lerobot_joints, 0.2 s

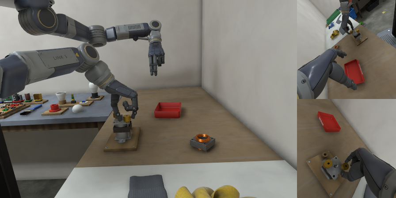R joints -5 58 -83 84 29 -67 52, 414 179 99, -1 0 -100, 77 64 0, 17, tips 16 24 125, 15 69 125, 6 43 73, -10 40 64, -22 40 59. L joints 76 81 -77 48 111 -101 -100, 418 525 207, 0 0 -100, -28 96 0, 96, tips 15 12 123, 24 -105 124, 6 -106 125, -10 -40 66, -21 -39 60. Torso joints 627. Base. Camera 692 -389 326, -31 91 -26, 95 30 -6
{"right_j1.pos": -5.2, "right_j2.pos": 57.6, "right_j3.pos": -83.2, "right_j4.pos": 83.7, "right_j5.pos": 29.1, "right_j6.pos": -67.4, "right_j7.pos": 51.9, "right_grip.pos": 18, "right_thumb_x.pos": 15.5, "right_thumb_y.pos": 24.0, "right_thumb_z.pos": 124.5, "right_index_x.pos": 15.4, "right_index_y.pos": 69.5, "right_index_z.pos": 125.5, "right_middle_x.pos": 6.4, "right_middle_y.pos": 43.5, "right_middle_z.pos": 73.5, "right_ring_x.pos": -9.8, "right_ring_y.pos": 40.4, "right_ring_z.pos": 63.7, "right_little_x.pos": -21.8, "right_little_y.pos": 39.5, "right_little_z.pos": 59.1, "left_j1.pos": 76.4, "left_j2.pos": 80.6, "left_j3.pos": -76.7, "left_j4.pos": 47.5, "left_j5.pos": 110.5, "left_j6.pos": -101.1, "left_j7.pos": -99.8, "left_grip.pos": 100, "left_thumb_x.pos": 15.0, "left_thumb_y.pos": 12.3, "left_thumb_z.pos": 123.0, "left_index_x.pos": 23.9, "left_index_y.pos": -105.4, "left_index_z.pos": 124.3, "left_middle_x.pos": 6.0, "left_middle_y.pos": -106.2, "left_middle_z.pos": 125.3, "left_ring_x.pos": -10.2, "left_ring_y.pos": -40.3, "left_ring_z.pos": 66.2, "left_little_x.pos": -21.3, "left_little_y.pos": -38.7, "left_little_z.pos": 60.0, "t1.pos": 627.1, "forward.pos": 0.0, "left.pos": 0.0, "turn_left.pos": 0.0}

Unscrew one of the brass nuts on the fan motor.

{"right_j1.pos": -16.2, "right_j2.pos": 55.9, "right_j3.pos": -77.8, "right_j4.pos": 78.9, "right_j5.pos": 17.9, "right_j6.pos": -85.4, "right_j7.pos": 77.8, "right_grip.pos": 17, "right_thumb_x.pos": 15.5, "right_thumb_y.pos": 26.6, "right_thumb_z.pos": 124.5, "right_index_x.pos": 15.4, "right_index_y.pos": 67.2, "right_index_z.pos": 125.1, "right_middle_x.pos": 6.4, "right_middle_y.pos": 43.6, "right_middle_z.pos": 73.8, "right_ring_x.pos": -9.9, "right_ring_y.pos": 40.4, "right_ring_z.pos": 65.8, "right_little_x.pos": -21.6, "right_little_y.pos": 39.6, "right_little_z.pos": 59.2, "left_j1.pos": 76.3, "left_j2.pos": 80.5, "left_j3.pos": -76.7, "left_j4.pos": 47.5, "left_j5.pos": 110.5, "left_j6.pos": -101.0, "left_j7.pos": -99.9, "left_grip.pos": 100, "left_thumb_x.pos": 15.0, "left_thumb_y.pos": 12.0, "left_thumb_z.pos": 123.1, "left_index_x.pos": 23.1, "left_index_y.pos": -105.7, "left_index_z.pos": 124.2, "left_middle_x.pos": 6.0, "left_middle_y.pos": -106.2, "left_middle_z.pos": 125.3, "left_ring_x.pos": -10.2, "left_ring_y.pos": -40.6, "left_ring_z.pos": 66.1, "left_little_x.pos": -21.3, "left_little_y.pos": -39.0, "left_little_z.pos": 60.7, "t1.pos": 627.3, "forward.pos": 0.0, "left.pos": -0.1, "turn_left.pos": 0.0}
